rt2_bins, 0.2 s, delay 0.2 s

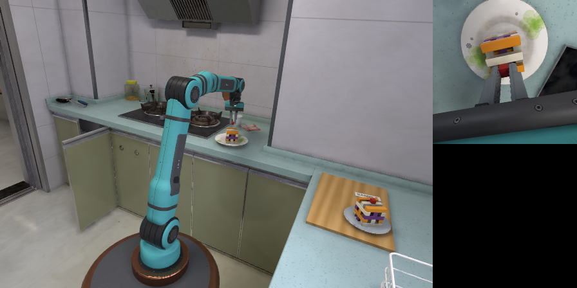R 775 -41 519, 0 0 -100, -41 91 0, 15. Base. Camera -697 -561 1030, 85 36 -39, 41 -91 6

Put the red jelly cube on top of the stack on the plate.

0 128 128 121 128 128 128 221 128 128 128
